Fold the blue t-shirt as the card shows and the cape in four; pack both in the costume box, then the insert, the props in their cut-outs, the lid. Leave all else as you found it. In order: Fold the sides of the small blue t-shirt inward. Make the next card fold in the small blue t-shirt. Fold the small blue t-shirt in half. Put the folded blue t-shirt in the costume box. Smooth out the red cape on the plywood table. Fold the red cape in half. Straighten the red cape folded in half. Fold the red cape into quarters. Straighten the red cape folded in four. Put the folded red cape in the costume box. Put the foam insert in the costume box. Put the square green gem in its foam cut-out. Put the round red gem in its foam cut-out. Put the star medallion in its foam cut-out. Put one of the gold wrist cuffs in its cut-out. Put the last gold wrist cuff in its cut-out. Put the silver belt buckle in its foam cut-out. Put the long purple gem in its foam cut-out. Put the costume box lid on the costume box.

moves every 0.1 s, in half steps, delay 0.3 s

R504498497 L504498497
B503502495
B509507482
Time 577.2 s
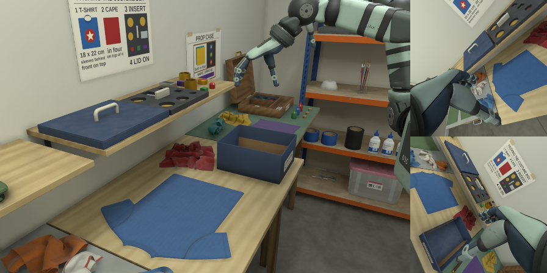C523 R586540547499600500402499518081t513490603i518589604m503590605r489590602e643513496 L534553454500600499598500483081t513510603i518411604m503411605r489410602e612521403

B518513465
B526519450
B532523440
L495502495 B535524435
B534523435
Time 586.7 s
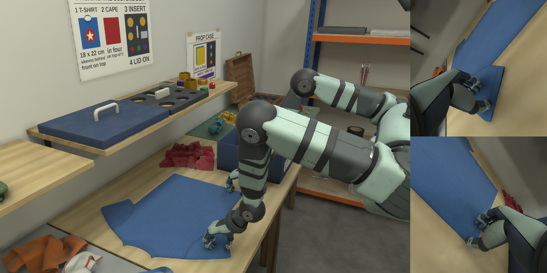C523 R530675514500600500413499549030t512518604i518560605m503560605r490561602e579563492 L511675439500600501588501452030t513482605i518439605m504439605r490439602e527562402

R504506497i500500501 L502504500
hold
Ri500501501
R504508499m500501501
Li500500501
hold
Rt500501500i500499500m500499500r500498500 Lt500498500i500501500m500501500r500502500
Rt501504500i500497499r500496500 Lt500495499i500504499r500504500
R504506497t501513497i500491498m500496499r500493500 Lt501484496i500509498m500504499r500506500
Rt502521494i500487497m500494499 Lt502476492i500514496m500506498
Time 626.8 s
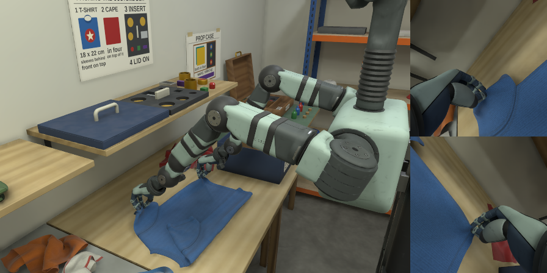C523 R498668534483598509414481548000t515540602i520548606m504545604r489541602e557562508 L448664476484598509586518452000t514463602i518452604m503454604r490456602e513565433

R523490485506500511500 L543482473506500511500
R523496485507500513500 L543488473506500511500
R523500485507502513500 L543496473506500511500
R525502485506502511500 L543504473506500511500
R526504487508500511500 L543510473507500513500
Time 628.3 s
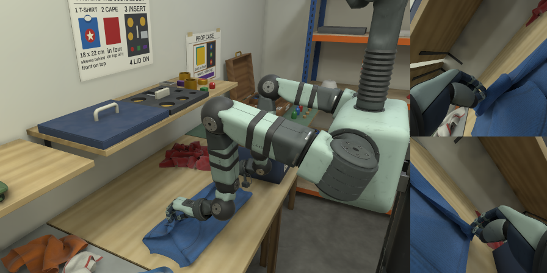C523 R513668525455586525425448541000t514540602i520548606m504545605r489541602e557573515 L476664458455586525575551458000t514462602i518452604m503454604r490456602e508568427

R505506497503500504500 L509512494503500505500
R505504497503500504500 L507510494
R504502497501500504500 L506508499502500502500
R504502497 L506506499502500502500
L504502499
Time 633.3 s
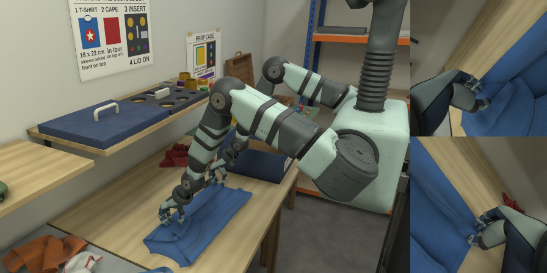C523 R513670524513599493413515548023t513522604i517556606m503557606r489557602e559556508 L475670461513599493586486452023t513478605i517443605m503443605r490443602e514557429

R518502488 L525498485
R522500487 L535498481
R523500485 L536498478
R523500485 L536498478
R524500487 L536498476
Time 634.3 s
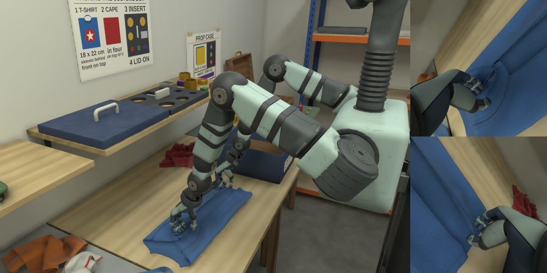C523 R521671519522597489415524547023t513522604i517556606m503557606r489557602e560553507 L488670453521597489585476452023t513478605i517443605m503443605r490443602e516551428

R516498489500498502500t500495500r500506500 L516496491500502502500t500506500i500495500m500494500r500494500
R516496491504492507500r500504500 L509494496503508505500i500496500
R516492491504488511500 L506490499506512509500
R516486491504486511500 L504484501508514511500
R515480493504486511500 L505478505508514511500
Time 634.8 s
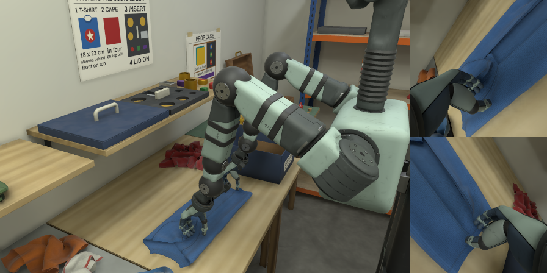C523 R526671515520597489414523546032t512517605i517562606m503561606r489562602e560552506 L494670448519597489584478451032t513483605i517439605m503438605r490438602e516549427

R513476493505486513500 L505474505508514511500
R513474493505486513500 L506472507508514511500
R511472494505486513500 L506470509508514511500
R509470494504488511500 L506470509508512509500
R507474496504490509500 L504472507506510507500
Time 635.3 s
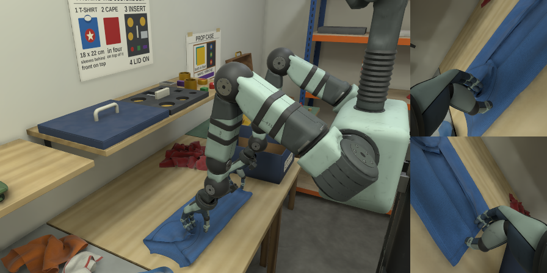C523 R529667514511599495407512536033t512517604i517562606m503562606r489563602e562548507 L495665450510599494579488440034t512484605i517438605m503437605r490437602e517546425

R505478497504492507500 L501478506504508507500
R505484497501494506500 L501484506503506505500
R504492497500496502500 L503490504502504502500
R502496500
hold
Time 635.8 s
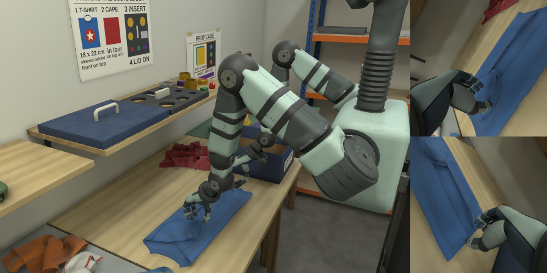C523 R531660513502600500403502526033t512517604i517562606m503562606r489563602e566543508 L495658452501600499573499432034t512484605i517438605m503437605r490437602e519541422

hold
hold
R502498498500498502500 L501498504500502502500
R502498498500496502500 L500498510500506502500
R504500497500492500500 L500498520500510500500
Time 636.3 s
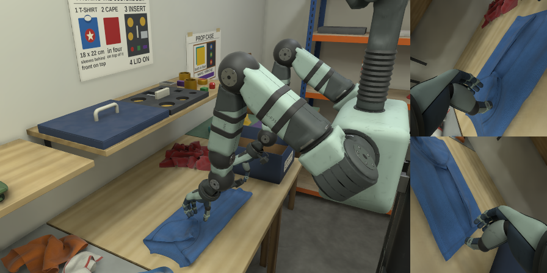C523 R531659513501600500403501524033t512517604i517562606m503562606r489563602e567542509 L495657453500600500572500430034t512484605i517438605m503437605r490437602e519540421

R505500497500488500500 L500496531500514500500
R507498496500484500500 L498494541500520500500
R509498496498480500500 L498494551500524500500
R509498494498476500500 L500496559500528500500
R507498494500472502500 L501496565500532500500
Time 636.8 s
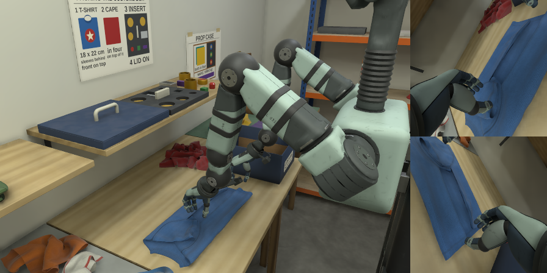C523 R532659512500600501401500515033t512517604i517562606m503562606r489563602e569543512 L495656460500600500563500423034t512484605i517438605m503437605r490437602e519541423

R507500494500472502500 L501496567500534500500
R509500494500472500500 L504498569502534500500
R509498494500472500500 L507498566502534500500
R507498494500472500500 L511496563500534502500
R507500494498472500500 L515498562500534502500
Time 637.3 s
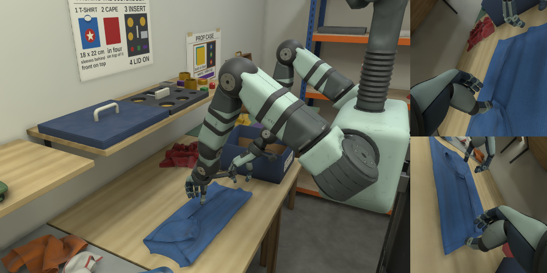C523 R534659511500600500400500493033t512517604i517562606m503562606r489563602e571544518 L494656476500600500541500409034t512484605i517438605m503437605r490437602e519544426

R507500494498472500500 L517500564500534500500
R507500496500470500500 L519502562500532500500
R505502497500468502500 L521504561500532500500
R505508495500466502500 L521510561502530500500
R505512497500466500500 L522518561502530500500e490558520
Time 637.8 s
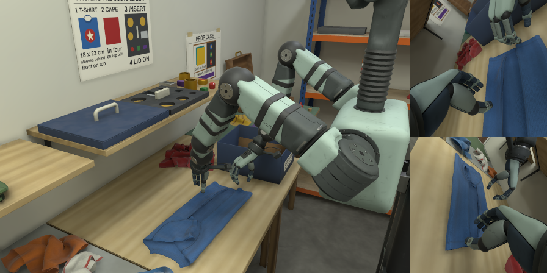C523 R535660510500600500407500463033t512517604i517562606m503562606r489563602e574546523 L498656496499600500506500400034t512484605i517438605m503437605r490437602e520552434

R505514497500468500500 L524522558500530500500e490566522
R505516495500468500500 L522524557500530500500
R505516495500470500500 L523526553500528502500
R504516497500474500500 L524524546500524502500
R503512495500480500500 L522520536502520500500
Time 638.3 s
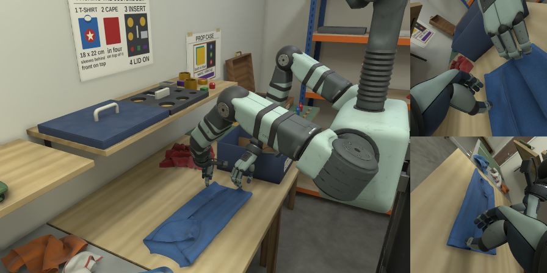C523 R537663509499600500423499436033t512517604i517562606m503562606r489563602e573550526 L504661513500600500477500403034t512484605i517438605m503437605r490437602e519567441

R503510495500484500500 L516514527502516500500
R502506498500488500500 L511510516500510500500
R502502498502494500500 L508506509500506500500
R502500498
R499498496500500500500
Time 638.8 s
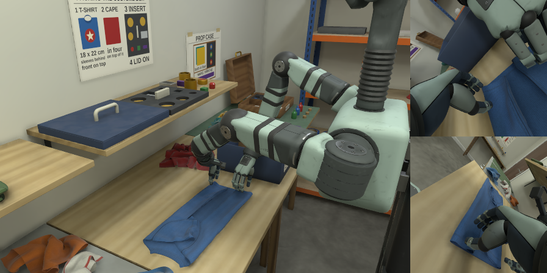C523 R537667509499600499436499423033t512517604i517562606m503562606r489563602e570555526 L509666523500600500460500408034t512484605i517438605m503437605r490437602e522582446

hold
R502498498
hold
hold
hold
hold
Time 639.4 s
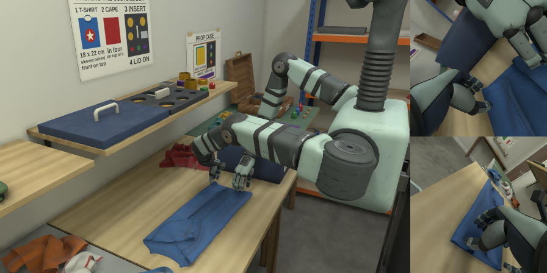C523 R537667509500600500437499423033t512517604i517562606m503562606r489563602e570555526 L509667523500600500459500409034t512484605i517438605m503437605r490437602e522583446

hold
R500504498t500498500i500502500m500502500r500502500 L501502494t500501500i500498500m500499500r500499500
R500508498 L501506494
R501512496r500501500 L503510493r500499500
R501514496 L503514493t500501500
R501516496 L503516493
R499516496502498500500 L503516495
R499514496 L503512495
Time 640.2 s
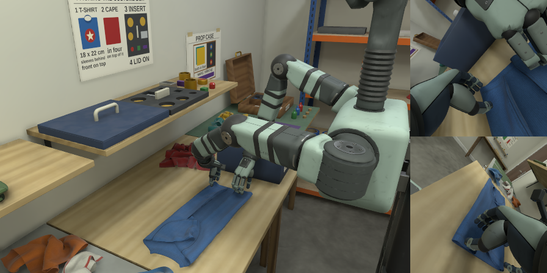C523 R537670509500600500437500423037t512515604i517564606m503564606r489565602e569557526 L509669523500600500459500409036t512485604i518436605m503436605r490436602e522585446

R501510496 L501508496
hold
hold
hold
R500498498 L503498495
